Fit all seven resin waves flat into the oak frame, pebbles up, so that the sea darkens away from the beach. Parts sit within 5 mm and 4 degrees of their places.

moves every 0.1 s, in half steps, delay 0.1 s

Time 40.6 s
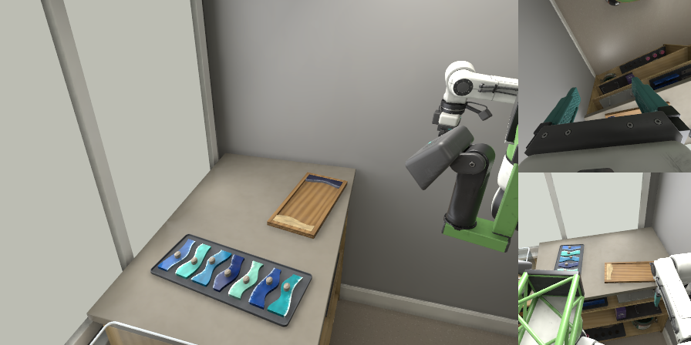C530 R638639511500600500445500416094e705591459

hold
B502500500
B506501499
B512503499
B519504499
B525505498
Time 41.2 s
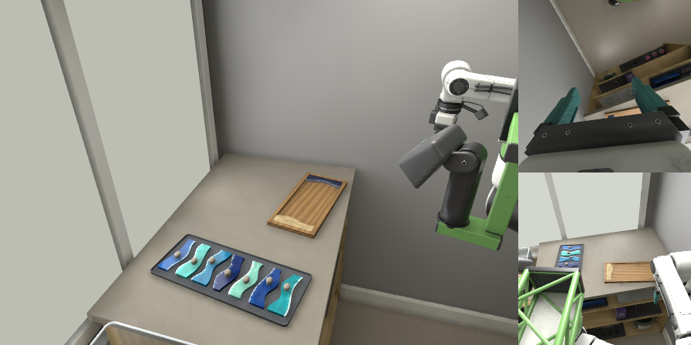C530 R634639513500600500445500416094e702591460

B530506497
B534508497
B537509497
B540509497
B543509497
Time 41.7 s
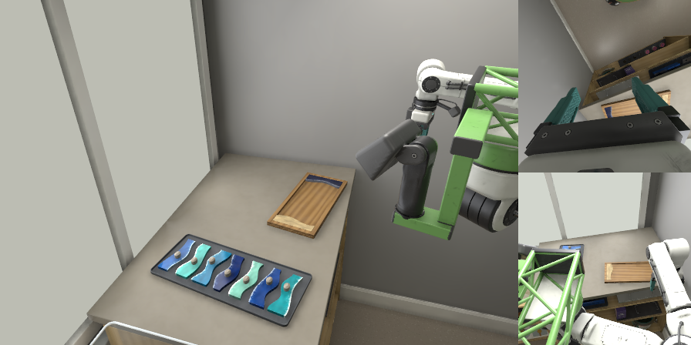C530 R619639520500600500444500417094e687591466

B544509497
B544509496
B543509496
B542509497
B539508497
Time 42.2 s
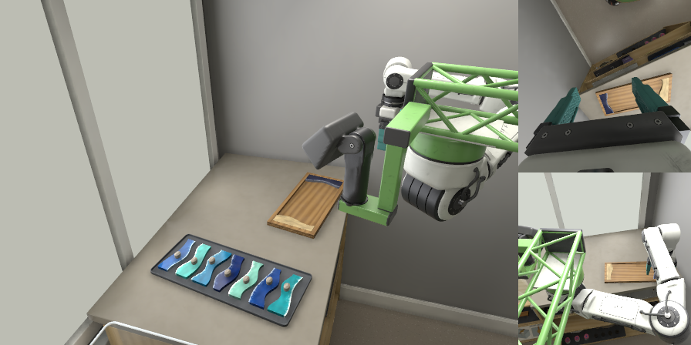C530 R598639530500600500443500418094e666591475

B535507497
B531507498
B526506498
B521504498
B515503499
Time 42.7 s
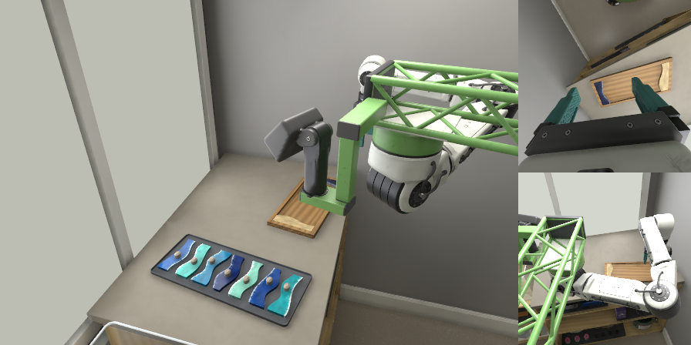C530 R583639538500600500442500418094e649591482

B508502500
hold
hold
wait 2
R500498500
R500492500e500492500
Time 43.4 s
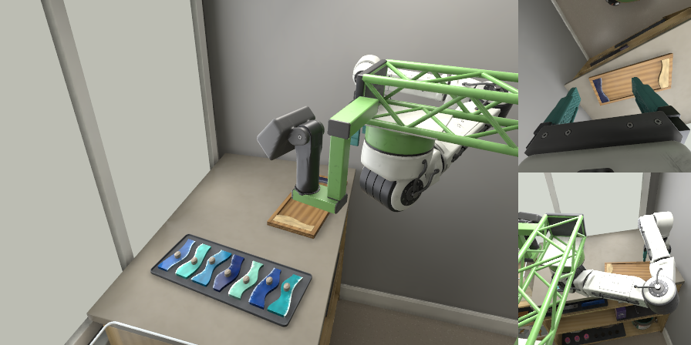C530 R580639539500600500442500418094e646591484

R500482500e500484500
R500474500e500474500
R500466500e500466500
R500456500e500458500
R500448500e500452500
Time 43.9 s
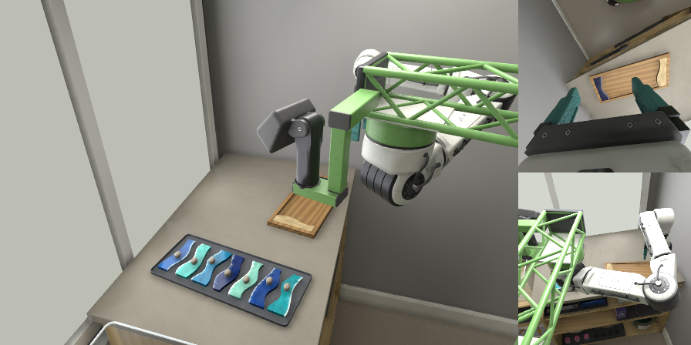C530 R580634539500600500442500418094e646586484

R500446500e500452500
R500450500e500452500
R500454500e500454500
R500454500e500454500
R499454498e500454500
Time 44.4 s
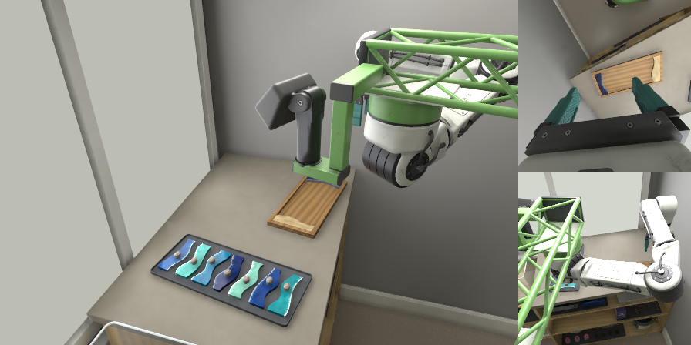C530 R580620539500600500442500418094e645573484

R499456498e500454500
R502456499e500456500
R502454499e500456500
R500452500e500454500
R500454500e500454500
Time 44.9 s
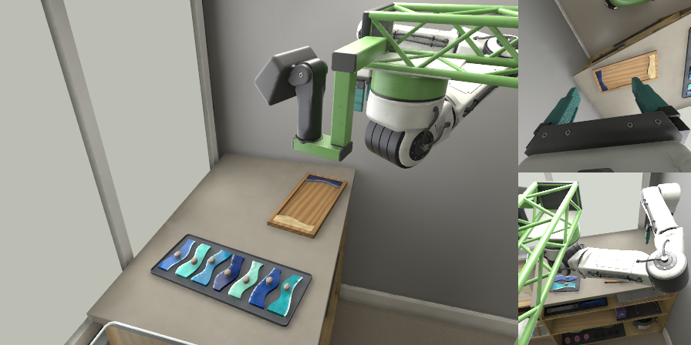C530 R581608539500600500442500418094e646561484

R500454500e500454500
R500454500e500454500
R500456500e500454500
R500454500e500454500
R500454500e500454500
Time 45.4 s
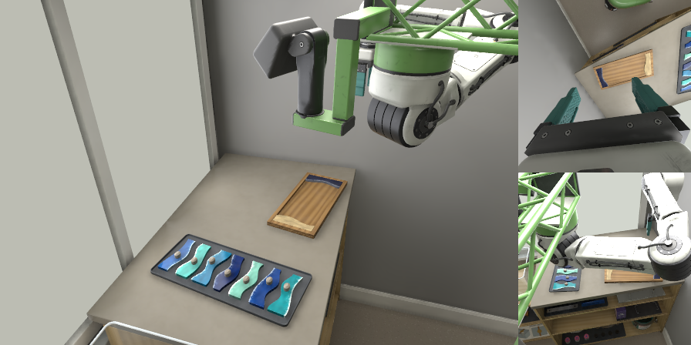C530 R580596539500600500442500418094e645549484

R500454500e500456500
R500458500e500458500
R500458500e500458500
R500458500e500458500
R500460500e500460500
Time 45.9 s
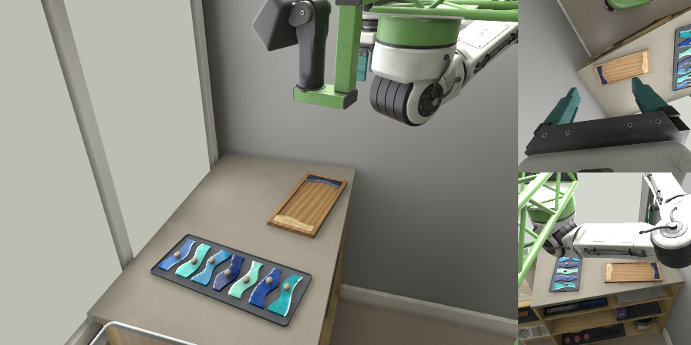C530 R580585539500600500442500418094e645537484

R499466498e500464500
R499474498e503468500
R502484499
hold
R500498500
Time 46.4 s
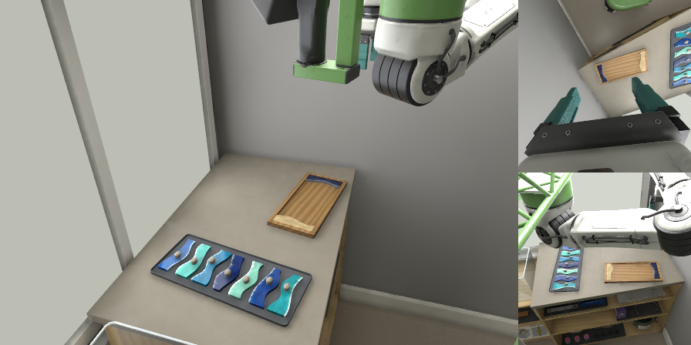C530 R580577539500600500442500418094e646528484

hold
hold
hold
R487508499500500500460
R472518498500500500460
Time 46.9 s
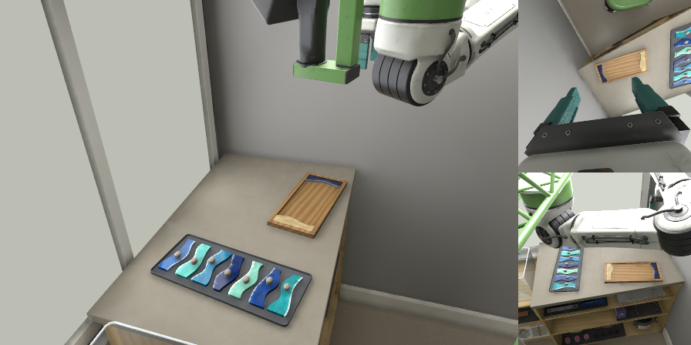C530 R580577539500600500442500418094e645529485

R453530496500498500460
R437542493
R421554489500498500500
R412562486500498500460e459522556
R408566481500496500460e453524558
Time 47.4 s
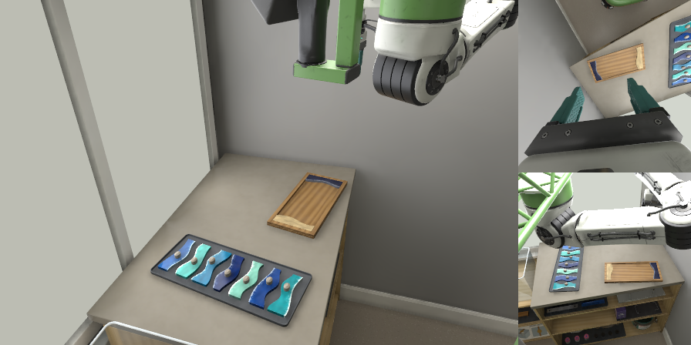C530 R562589537500600500443500418070e637533496

R409566476500496500467e447524557
R413568471
R414566468501498502500
R417568463501498502500
R418570457
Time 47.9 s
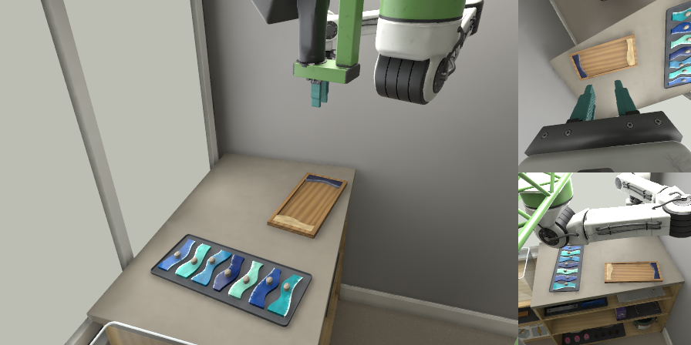C530 R541606530500600500445500416037e626540508

R422570452501498502500
R424568448501496502500e432544538
R429568445500496500500
R431570441
R437570435500498500500
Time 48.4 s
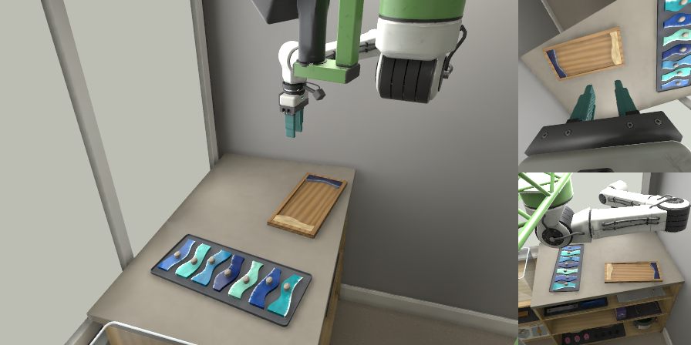C530 R521625517501600500447500415037e608552519

R440568432
R442566428501498502500e427554515
R445566426500496503500
R449566421
R452566419500498500500
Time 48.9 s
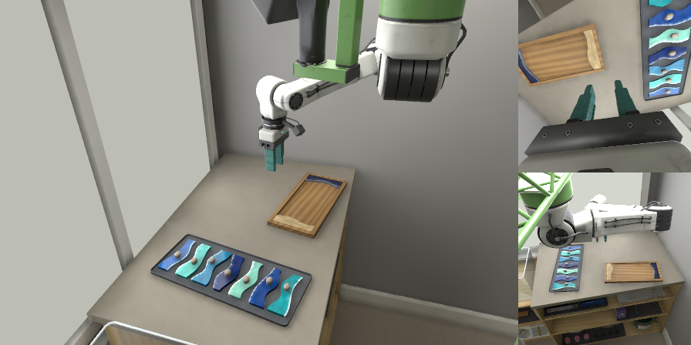C530 R506643498500600500449500414037e588567524

R457564415500498500500
R460562413500496500500e426560486
R464562411e426558481
R465560409
R470560409500498500500
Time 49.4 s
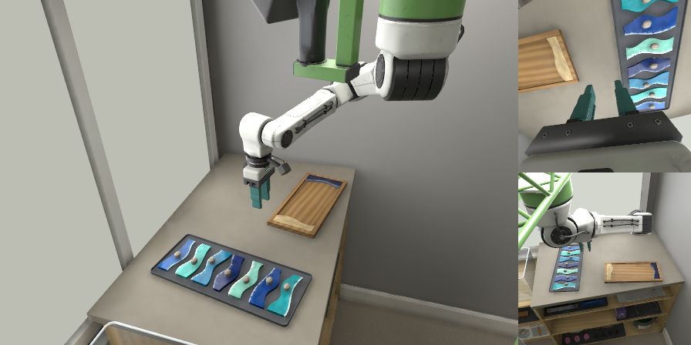C530 R495660476501600500451500413037e568584521

R470558406
R475558405501496502500
R477556406e439556452
R482550412498498501500e446548455
R486540424498498501500
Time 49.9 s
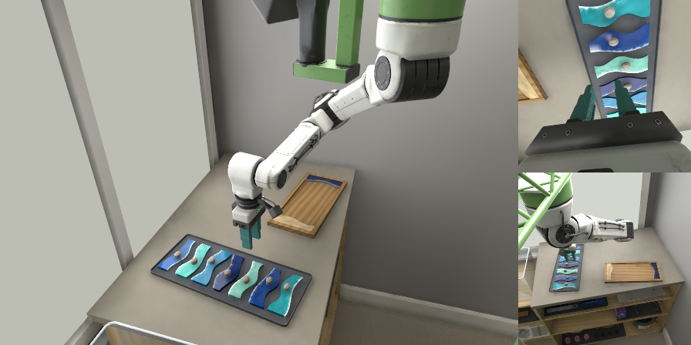C530 R488675451500600501453501412037e550601510

R490530444
R494520460
R497510478
R499504491
hold
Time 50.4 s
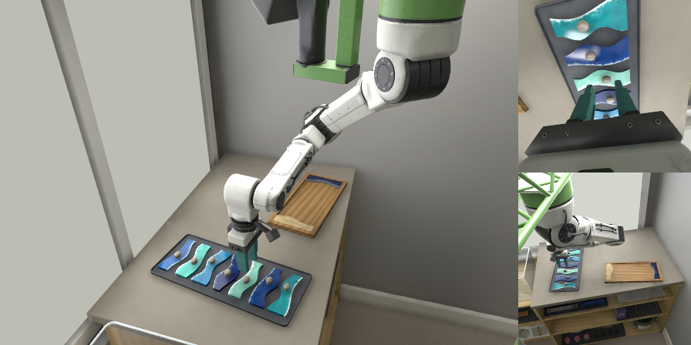C530 R486682439500600500454500411037e542609502

hold
hold
R498506501
R496516501
R493528500
R493536500
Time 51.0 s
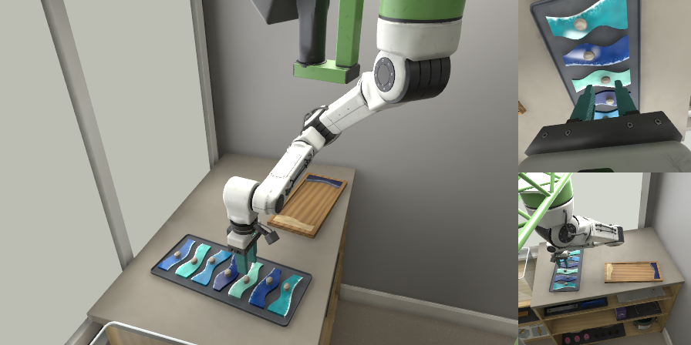C530 R485684439500600500454500411037e542610501

R494544502
R497546502e496510488
R500542500
R500532500500498500475
R500520500
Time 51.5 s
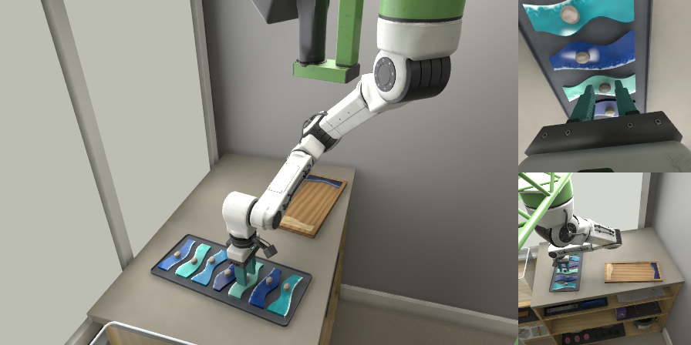C530 R484695440500600500454500411037e542613498

R500510500
hold
hold
hold
hold
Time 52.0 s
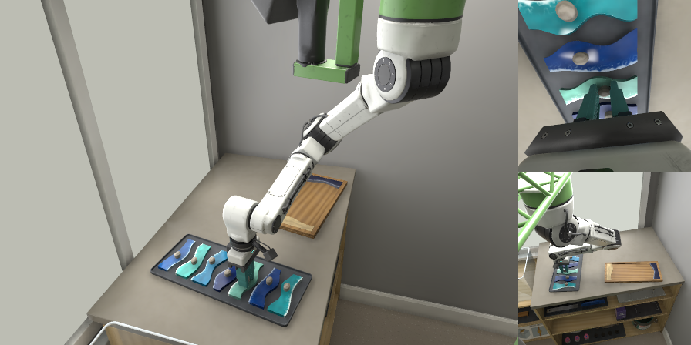C530 R484697440500600500455500411022e542614497

hold
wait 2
R500488500
R500474500
R502462503500496500500
R506456508500490500500
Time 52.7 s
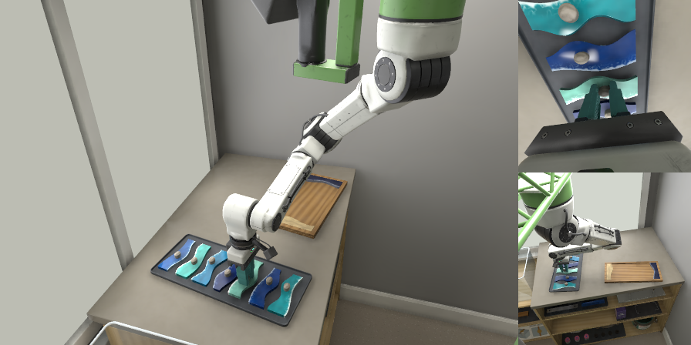C530 R484695440500600500455500411021e542613498

R512460521500480500500
R520472532500470500500
R530486545500464500500e516450543
R536496555500462500500e522446545
R541498564500462500500
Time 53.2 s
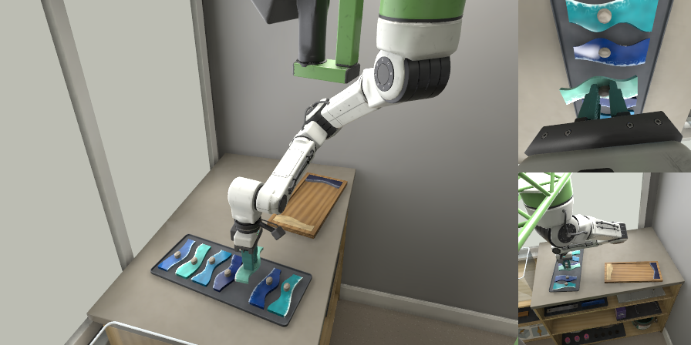C530 R488687446500600500474500403021e544604506

R543498568500464500500
R543498568500464500500
R543500568502464499500
R543500568502464499500
R543500568500464500500e559464524
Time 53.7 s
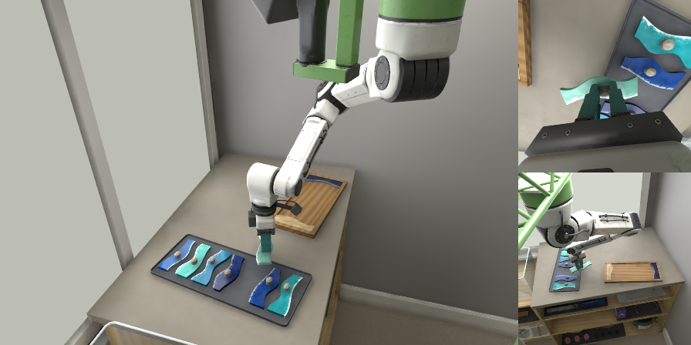C530 R499687464500600500508500400021e554590517

R544498569500464500500e579484515
R546498568500464500500e585492509
R543500568500464500500e581494504
R543500568502464499500e579494501
R543498568502462499500e577492497
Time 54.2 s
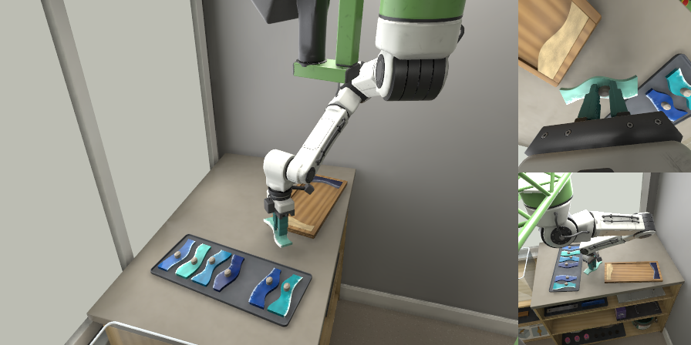C530 R511687482500600500540500408021e573585521

R543498568500462500500e574492494
R544500569500464500500e570492492
R543500568500464500500e565494488
R539500563501462502500e563498485
R535500556502462503500e558504481
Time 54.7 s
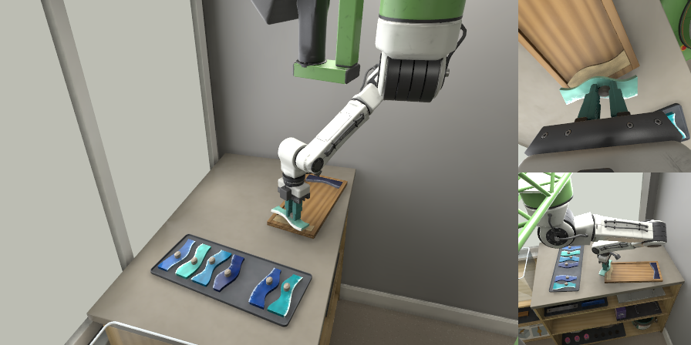C530 R523687501500600500570500429021e595583518

R528504544505466504500e548510481
R520508532505470504500e536512482
R512512521503476505500e526514484
R506512513502484503500e518516487
R503512505501492502500e511522488
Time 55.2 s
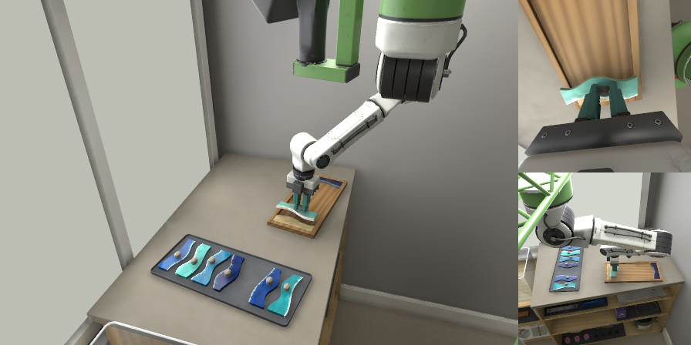C530 R529689510496600502586504449021e604585515

R500510500e508522487
R500506500e507522485
R500506500e505522487
R500504500e504514492
Re502508496
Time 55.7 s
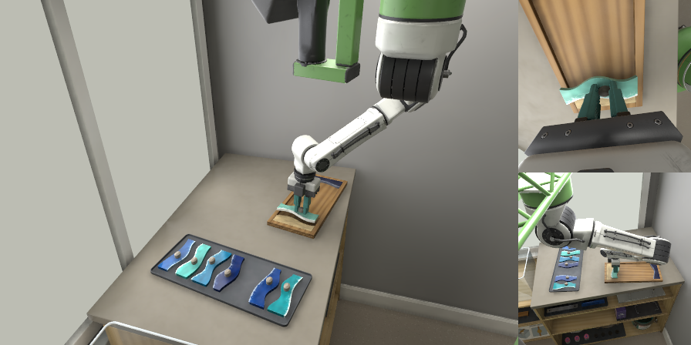C530 R529691511495600503588505452021e606591511

R500500500
hold
hold
hold
R500504500500498500500
R502508499
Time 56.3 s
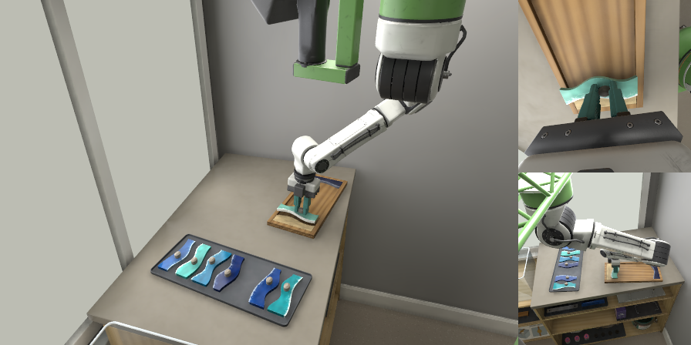C530 R529692511495600503588505452021e606591511

R502510499500498500500
R502508499
R502506499
R503504498
R502506499499500498500
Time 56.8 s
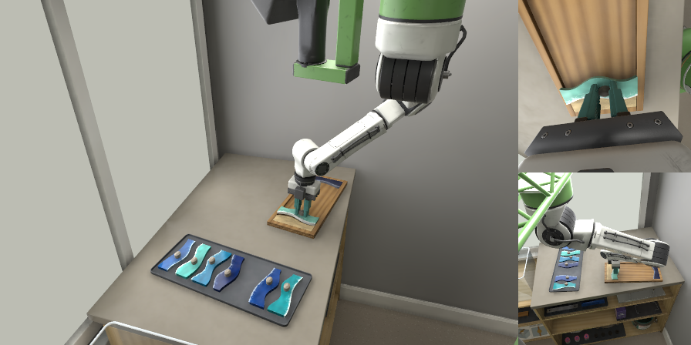C530 R530694511495600502588505453021e606592510

R499508498497500495500
R499508498495500493500
R498506497498500494516
R499504498
R499502498499500498500
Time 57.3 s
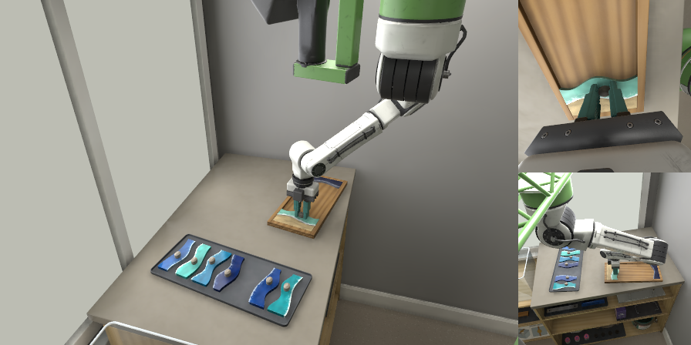C530 R529696510500600500588501453021e603593511

R500500500
hold
hold
hold
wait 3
R500490500
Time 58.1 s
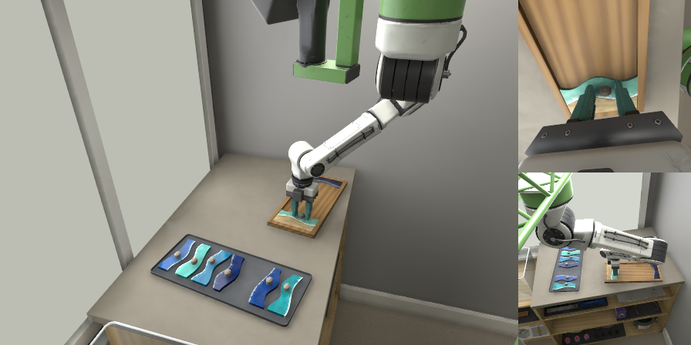C530 R529696510500600500588500453037e602593512

R500480500
R497468500500504500500
R491462494500512500500
R477468485500524500500
R461478476500532500500
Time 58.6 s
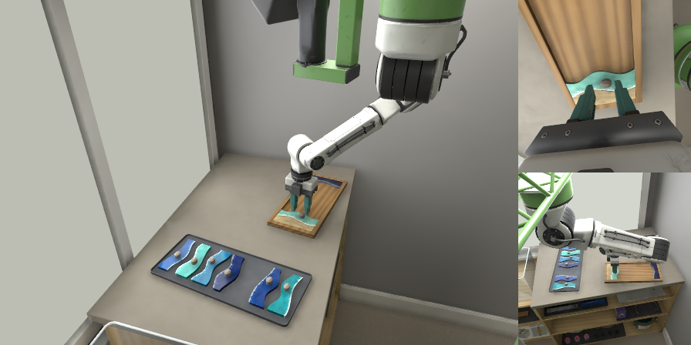C530 R528689510500600500585500448037e604590512

R444488466500536500500
R432496460500538500500
R424500455500540500500
R419500452500540500500
R418500450500538500500
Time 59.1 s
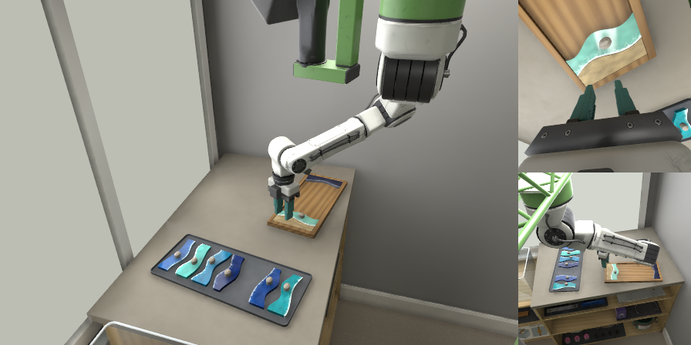C530 R509687498500600500560500420037e590604509

R419500452500538500500
R419500452500538500500
R418500450500538500500
R418498450500538500500
R419498452501538502500
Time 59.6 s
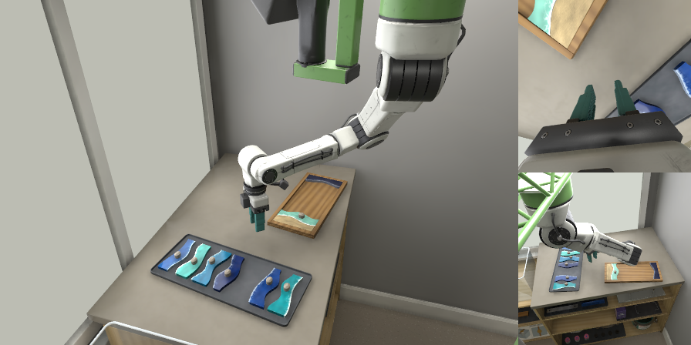C530 R490688487500600500532499405037e575615503

R419500452501538502500
R418500450500538500500
R418500450500538500500e416516461
R419500452501538502500e417508463
R419498452501538502500e419504462
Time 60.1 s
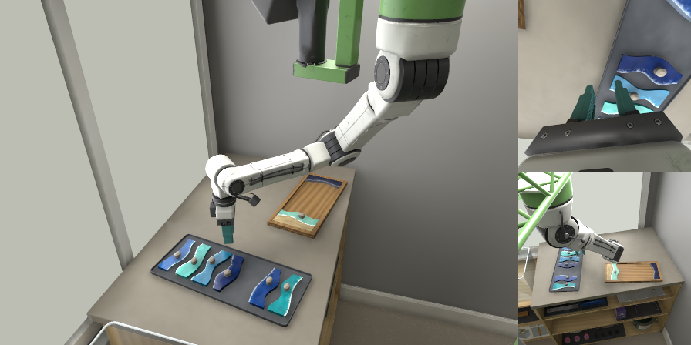C530 R466688473501600500494500400037e549623491

R419498452501538502500e419500462
R426500454500538500500e426496461
R435500460500538500500e435494463
R449502470500532503500e450494471
R462502478500524503500
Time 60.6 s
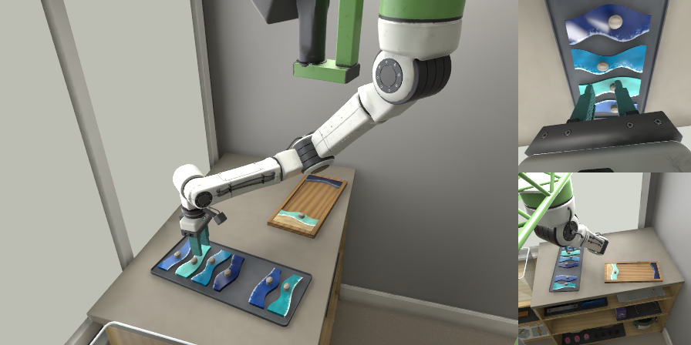C530 R449688462501600500463500407037e533622483

R478500489501516502500
R488500494501508502500
hold
hold
hold
R500508500
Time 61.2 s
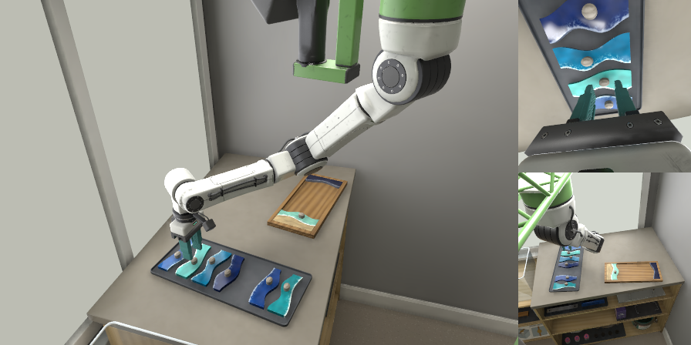C530 R445688460500600500454500411037e528621479

R498520501
R497530500
R499532498500502500500
R500530500
R500522500500500500475
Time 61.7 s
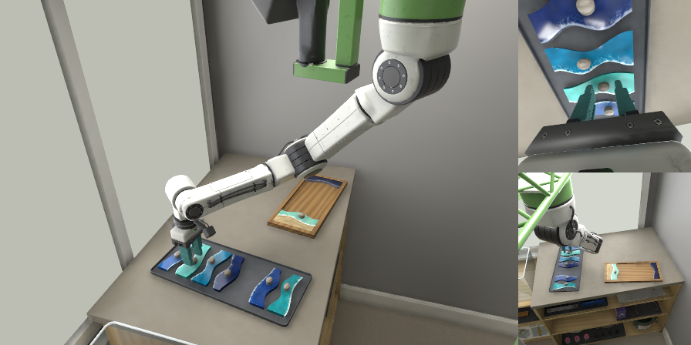C530 R444695460500600500454500411037e527622477

R500512500
R500506500
hold
hold
hold
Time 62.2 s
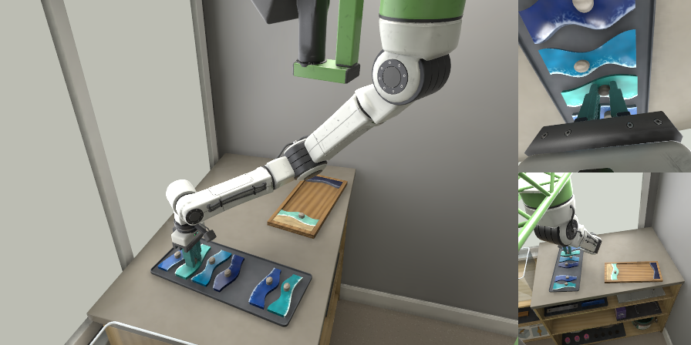C530 R444697460500600500454500411021e527623476

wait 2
R500488500
R501474502
R505460504500496500500
R509454506500490500500e510490525
R523460515500478500500
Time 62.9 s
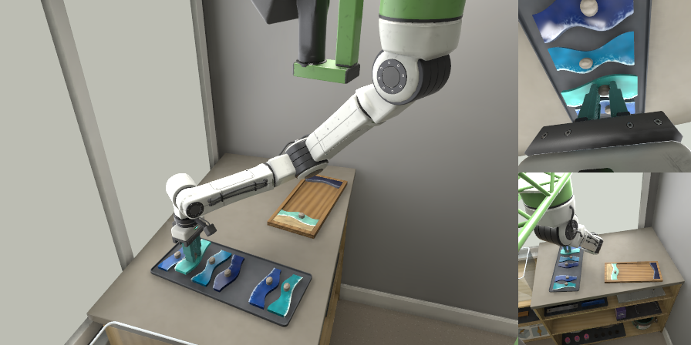C530 R445691460500600500456500410021e528622478

R541472527500468500500
R558486537499464498500
R571496545499464498500
R581500553499464498500e580504541
R584500556500462500500e584496543
